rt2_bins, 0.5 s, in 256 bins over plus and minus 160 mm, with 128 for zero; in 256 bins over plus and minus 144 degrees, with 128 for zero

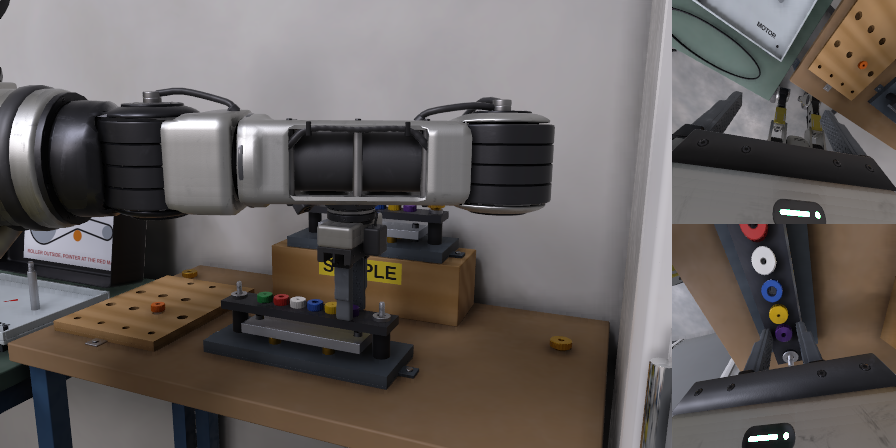R 312 -378 67, 1 0 -100, 94 -34 1, 34. L 367 168 244, 0 0 -100, 0 -100 0, 110. Base. Camera -471 -427 347, 97 9 -21, 9 -100 0

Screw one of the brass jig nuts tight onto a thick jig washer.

0 133 105 153 128 128 130 144 128 128 128 128 128 128 0 128 128 128
